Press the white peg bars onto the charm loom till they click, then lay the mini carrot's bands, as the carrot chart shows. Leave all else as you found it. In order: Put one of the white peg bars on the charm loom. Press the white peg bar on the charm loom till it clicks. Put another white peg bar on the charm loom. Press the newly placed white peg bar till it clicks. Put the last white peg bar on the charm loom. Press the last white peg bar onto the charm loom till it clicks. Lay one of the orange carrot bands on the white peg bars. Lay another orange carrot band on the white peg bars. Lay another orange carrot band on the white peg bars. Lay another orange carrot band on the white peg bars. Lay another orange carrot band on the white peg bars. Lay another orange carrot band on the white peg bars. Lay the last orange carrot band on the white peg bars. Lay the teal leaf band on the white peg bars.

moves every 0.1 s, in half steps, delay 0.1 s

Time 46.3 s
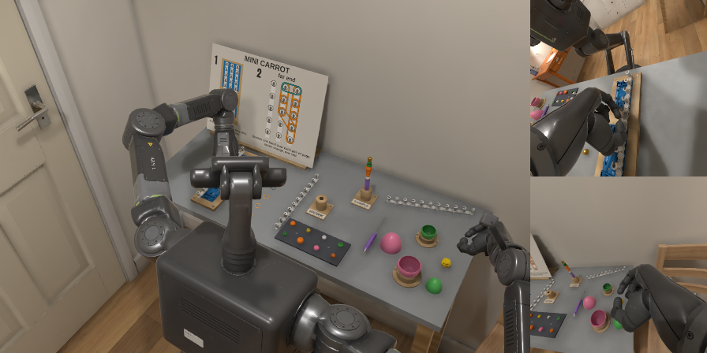C543 R601730435449571549569499572000t518536606i519558607m506543575r490540566l478539560e588720321 L457777550499600505500495600000t518465607i520445608m506455563r490457555l478458551e415709516

Lt500503500i500497500
L501496498t500504500i500494500m500500502r500501502l500501501
L499490498t500502500i499495500m500501506l501503503
L499488498t499500500i498496500m500502507r500500505l500501504
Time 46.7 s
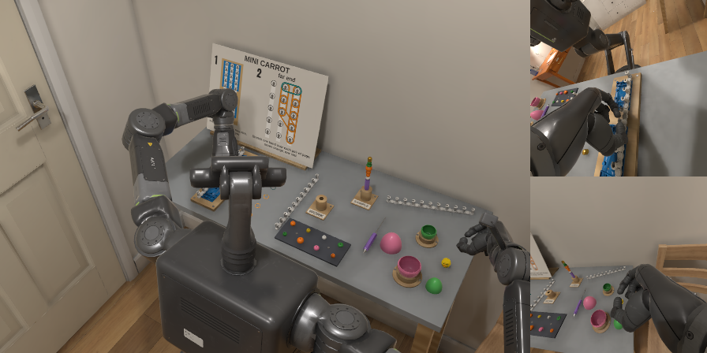C543 R601730435449571549569499572000t518536606i519558607m506543575r490540566l478539560e588720321 L457777550499600505500495600005t518468607i520442608m506455563r490457556l478458551e415709516

L498490499m500501507r500501504l501502504
Lm500500506r500501507l501501505
Ll500500503
Lr500501504l500499503
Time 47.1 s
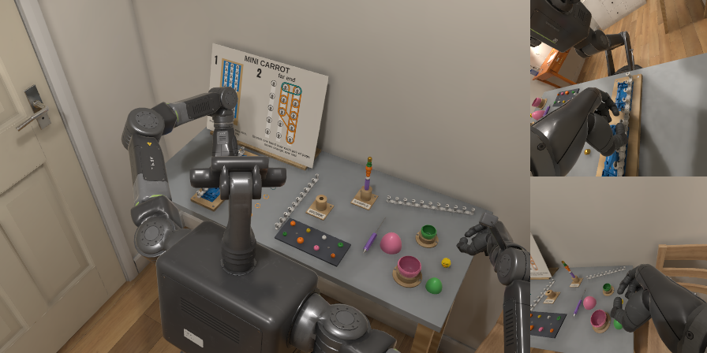C543 R601730435449571549569499572000t518536606i519558607m506543575r490540566l478539560e588720321 L457775550499600505500495600006t518468607i518438608m506457571r490459561l478461556e415708515

Lm500500501r500500502l500500502
Lt500495500i500505500m500500501
Lr500500501
Li501505500
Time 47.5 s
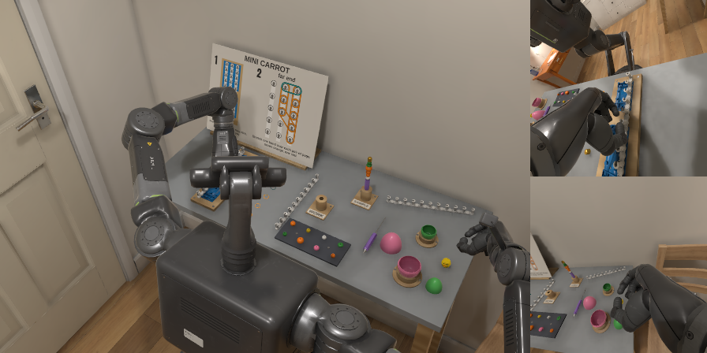C543 R601730435449571549570499572000t518536606i519558607m506543575r490540566l478539560e588720321 L457775550499600505500495600003t517466607i518440608m506457574r490459566l478461559e415708515

Li501506500
Lt500499500i501505500
Lt500499500i500505500
Lt500498500i500503499
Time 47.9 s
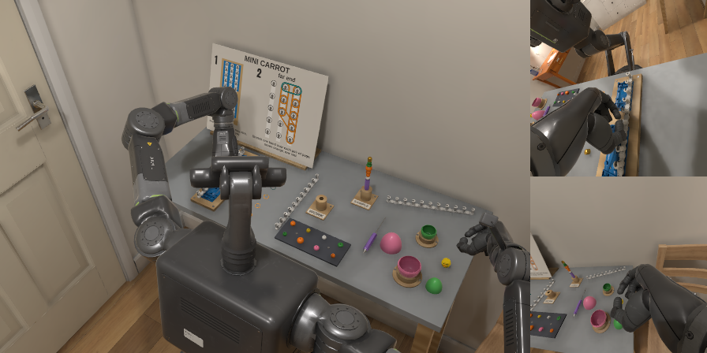C543 R601730435449571549569499572000t518536606i519558607m506543575r490540566l478539560e588720321 L457775550499600505500495600000t517463607i519446608m506457574r490460566l478461559e415708515

Lt500497500
Lt500496500
Lt500495500
Lt500499499i500502499
L499500498t501498498i501504498m500500497r500500497l501500498
L499504498
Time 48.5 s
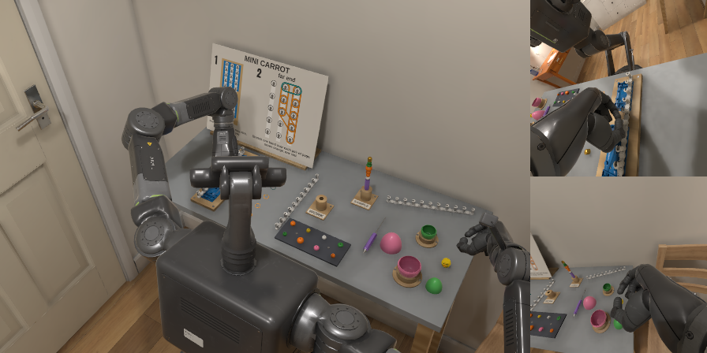C543 R601730435449571549569499572000t518536606i519558607m506543575r490540566l478539560e588720321 L457775550499600505500495600000t517460607i519448608m506457574r490460566l478461559e415708515

L498508499m500500497r500500497l501500497
L498508499t500498499m500500497r500500497
L498510499r500499498l500499498
L498514499t500495498i500505498m500500498r500499498
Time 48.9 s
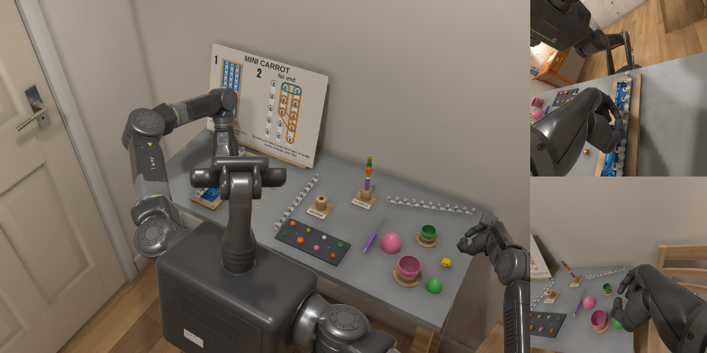C543 R601730435449571549569499572000t518536606i519558607m506543575r490540566l478539560e588720321 L457777549499600505500495600000t518460606i520449607m506457570r490460562l479461556e415709515

L498518501t501492496i501507496m500500497r500499498l500499498
L498518501m500500497r500500497l500499498
Lm500500497r500500497l500499498
Lm500500497l500499498
